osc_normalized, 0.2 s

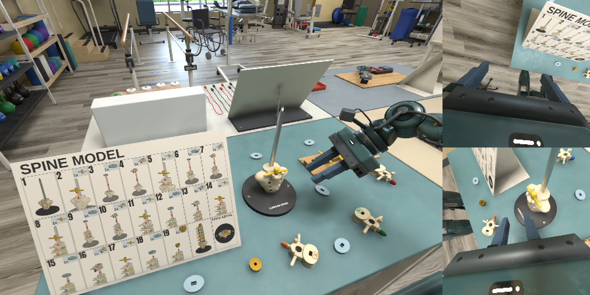R 389 -361 161, 22 66 -72, 95 -31 1, 31. L 361 299 380, 0 0 -100, 0 -100 0, 110. Base. Head -18 38. Camera 111 -27 527, 75 -24 -62, -31 -95 0

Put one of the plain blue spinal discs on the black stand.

[-0.208, -0.065, -0.115, 0.000, -0.006, -0.233, -0.11, 0.000, 0.000, 0.000, 0.000, 0.000, 0.000, -1.00, 0.000, 0.000, 0.000, 0.000, 0.000]
